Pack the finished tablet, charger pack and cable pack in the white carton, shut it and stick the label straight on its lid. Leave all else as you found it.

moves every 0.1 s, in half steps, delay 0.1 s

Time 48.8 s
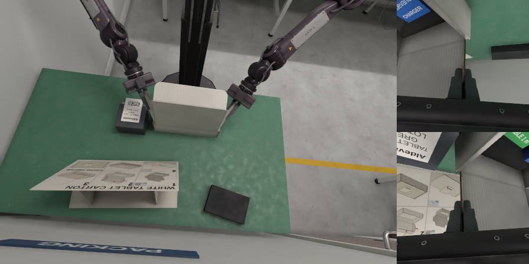C568 R472695349532559426591503542002e405619451 L547695343457559432584498446003e630610421

R516496503496550496500e557552512 L482500509496450504500
R516498503496548496500 L482500509496450504500
R516498501498548496500 L482500507496452504500
R516498501498550496500 L482500505498454504500e422562497
R514498499498548496500 L482500503498456504500e416554493
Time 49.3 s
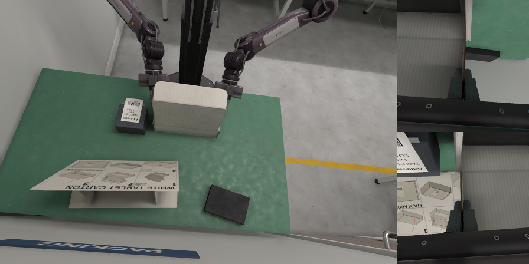C568 R476695350495557418600501494002e426635453 L544695344494557418600500492003e614627423

R514498499498540496500 L484500503498460504500e416546493
R510496500498530496500 L486500503498470502500
R508496500498520498500 L488500504498480502500
R504496500498510498500 L492498504
R502494502500502500540 L494498504498500500540
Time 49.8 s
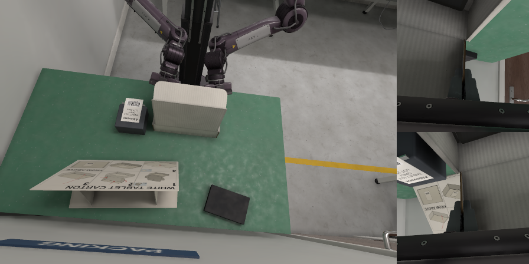C568 R478695349471556422593498464002e442641451 L541695344518557420597502523002e598635423

R500494502500492500540 L496498504498508500540
R498496500500484500540 L500498504498518498540
R494498502500476502540 L502498502498528498540
R492500504502468502533 L506498502500534498539
R490500504502462502500 L508498502502536498500
